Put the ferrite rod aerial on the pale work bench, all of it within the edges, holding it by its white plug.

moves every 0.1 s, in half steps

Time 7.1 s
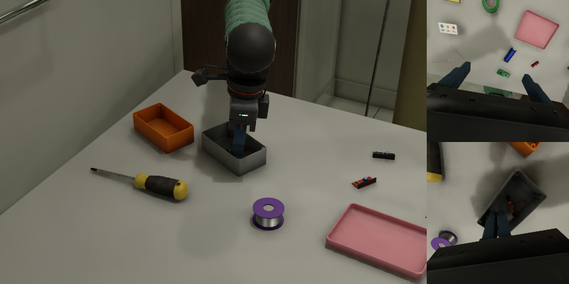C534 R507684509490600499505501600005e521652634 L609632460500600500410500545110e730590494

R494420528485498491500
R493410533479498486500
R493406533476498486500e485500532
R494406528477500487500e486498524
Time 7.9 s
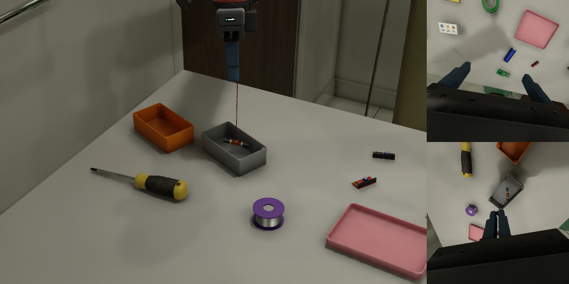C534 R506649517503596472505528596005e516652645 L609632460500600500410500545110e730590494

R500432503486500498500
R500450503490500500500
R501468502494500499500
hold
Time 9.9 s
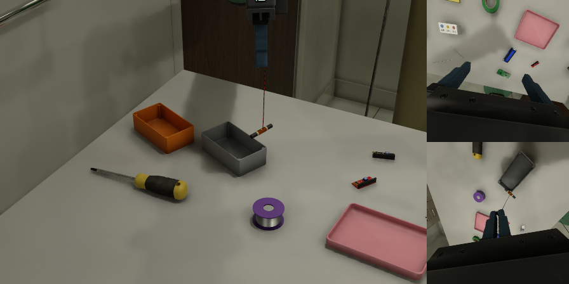C534 R519639506502596472505527596005e514646633 L609632460500600500410500545110e730590494

R574506449511498501500e489460429
R566514455511500501500e494464435
R549524466510500500500e506478449
R538538477510500500500
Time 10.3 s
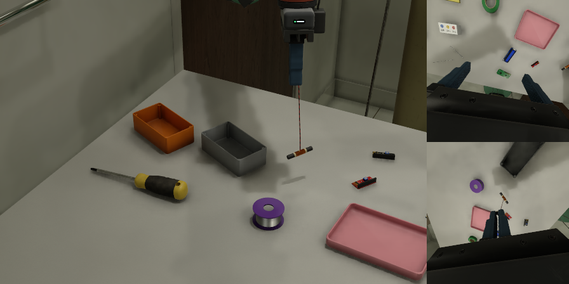C534 R532643496501598481504519598005e512640621 L609632460500600500411500545110e730590494

R529546482510500500500
R520544487508500501500 L498496504
R514544492507500499500
R502538496506500501500
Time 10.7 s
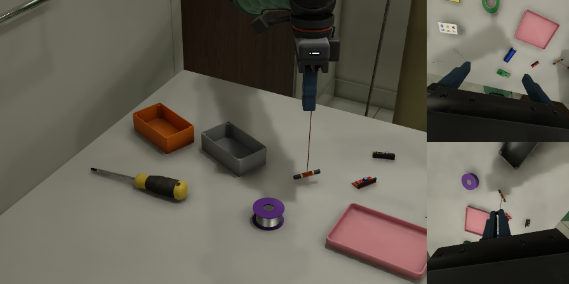C534 R537653493501599488504512599005e517641617 L609632460500600500410500545110e730590494

R490534497506500501500
R469532494506500501500 L500496503
R451538490506500501500
R436542487506500501500
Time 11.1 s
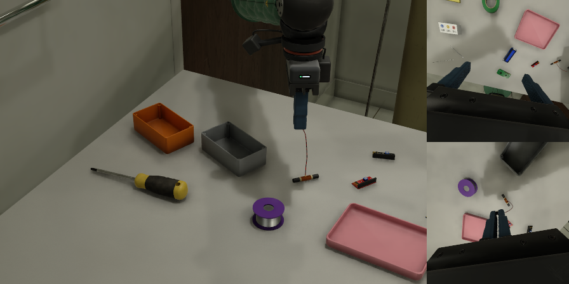C534 R532661491501600492504508600005e517641616 L609632460500600500410500545110e730590494

R428548483506498501500
R424546482506498501500e487474474
R425546483507500502500
R428550483
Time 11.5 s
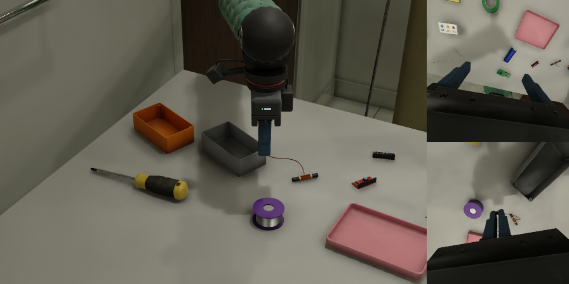C534 R516672487501600498503502600005e514637614 L609632460500600500410500545110e731590494

R433558484504500502500
R450558489
R471554492501500502500
R486546498
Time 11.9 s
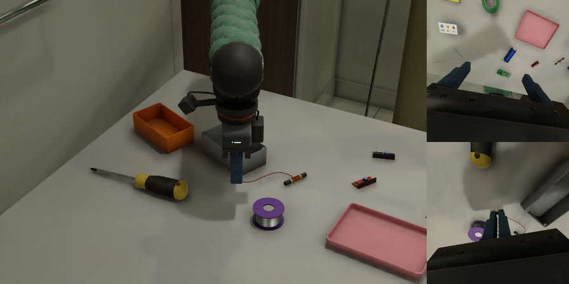C534 R506685484500600500503500600005e515635611 L609632460500600500410500545110e731590494

R493538501
R497530502
R500522503
R500510503
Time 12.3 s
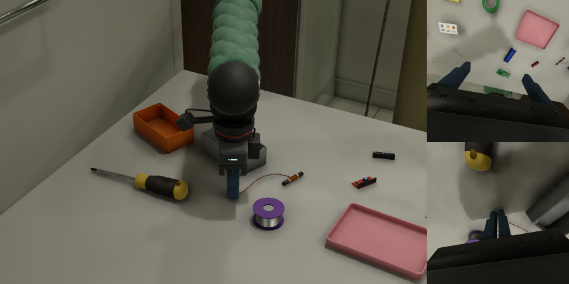C534 R505691484500600500503500600005e516636611 L609632460500600500410500545110e731590494

hold
hold
R501502502500500500521
hold
hold
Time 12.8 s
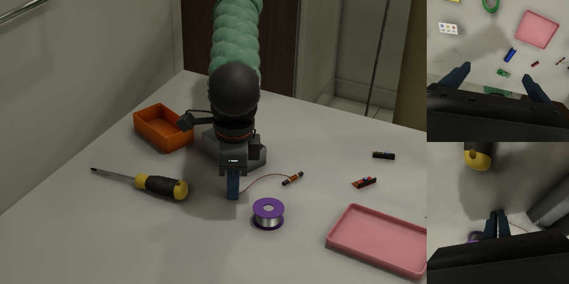C534 R505692484499600500503500600008e516636611 L609632460500600500410500545110e730590494

hold
R500498503
hold
R500490503
